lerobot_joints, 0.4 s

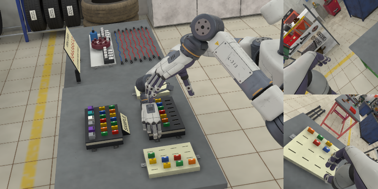R joints 84 39 -97 86 119 -57 -61, 547 -106 943, 0 0 -100, -9 100 0, 15, tips 15 32 124, 24 62 126, 7 62 125, -10 40 64, -21 39 58. L joints 129 57 -82 96 92 -100 39, 501 303 1366, 0 0 -100, -100 0 0, 96, tips 15 12 123, 21 -106 124, 4 -106 125, -13 -107 122, -28 -104 102. Torso joints 733. Base. Camera 563 1287 1922, 2 -87 -49, -100 2 -8
{"right_j1.pos": 83.9, "right_j2.pos": 39.3, "right_j3.pos": -97.1, "right_j4.pos": 85.7, "right_j5.pos": 118.9, "right_j6.pos": -56.6, "right_j7.pos": -61.0, "right_grip.pos": 16, "right_thumb_x.pos": 15.1, "right_thumb_y.pos": 32.0, "right_thumb_z.pos": 124.0, "right_index_x.pos": 23.8, "right_index_y.pos": 62.2, "right_index_z.pos": 125.7, "right_middle_x.pos": 6.7, "right_middle_y.pos": 61.7, "right_middle_z.pos": 124.8, "right_ring_x.pos": -9.7, "right_ring_y.pos": 40.3, "right_ring_z.pos": 64.1, "right_little_x.pos": -21.3, "right_little_y.pos": 39.2, "right_little_z.pos": 58.1, "left_j1.pos": 129.3, "left_j2.pos": 57.4, "left_j3.pos": -82.0, "left_j4.pos": 96.0, "left_j5.pos": 92.2, "left_j6.pos": -99.8, "left_j7.pos": 38.9, "left_grip.pos": 100, "left_thumb_x.pos": 15.1, "left_thumb_y.pos": 12.0, "left_thumb_z.pos": 123.1, "left_index_x.pos": 21.1, "left_index_y.pos": -105.7, "left_index_z.pos": 124.2, "left_middle_x.pos": 4.0, "left_middle_y.pos": -106.2, "left_middle_z.pos": 125.3, "left_ring_x.pos": -12.5, "left_ring_y.pos": -106.9, "left_ring_z.pos": 121.5, "left_little_x.pos": -28.1, "left_little_y.pos": -104.4, "left_little_z.pos": 102.2, "t1.pos": 732.8, "forward.pos": 0.0, "left.pos": 0.0, "turn_left.pos": 0.0}

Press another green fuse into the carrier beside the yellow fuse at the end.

{"right_j1.pos": 81.9, "right_j2.pos": 27.3, "right_j3.pos": -95.8, "right_j4.pos": 74.7, "right_j5.pos": 117.9, "right_j6.pos": -56.8, "right_j7.pos": -60.7, "right_grip.pos": 16, "right_thumb_x.pos": 15.2, "right_thumb_y.pos": 31.7, "right_thumb_z.pos": 124.0, "right_index_x.pos": 23.8, "right_index_y.pos": 62.2, "right_index_z.pos": 125.7, "right_middle_x.pos": 6.7, "right_middle_y.pos": 61.9, "right_middle_z.pos": 124.8, "right_ring_x.pos": -9.7, "right_ring_y.pos": 40.3, "right_ring_z.pos": 65.5, "right_little_x.pos": -20.7, "right_little_y.pos": 39.3, "right_little_z.pos": 59.5, "left_j1.pos": 129.2, "left_j2.pos": 57.4, "left_j3.pos": -82.1, "left_j4.pos": 96.4, "left_j5.pos": 92.2, "left_j6.pos": -99.6, "left_j7.pos": 39.2, "left_grip.pos": 100, "left_thumb_x.pos": 15.1, "left_thumb_y.pos": 12.0, "left_thumb_z.pos": 123.1, "left_index_x.pos": 21.1, "left_index_y.pos": -105.7, "left_index_z.pos": 124.2, "left_middle_x.pos": 4.0, "left_middle_y.pos": -106.2, "left_middle_z.pos": 125.3, "left_ring_x.pos": -12.5, "left_ring_y.pos": -106.9, "left_ring_z.pos": 121.5, "left_little_x.pos": -28.1, "left_little_y.pos": -104.4, "left_little_z.pos": 102.2, "t1.pos": 734.5, "forward.pos": 0.0, "left.pos": 0.1, "turn_left.pos": 0.0}
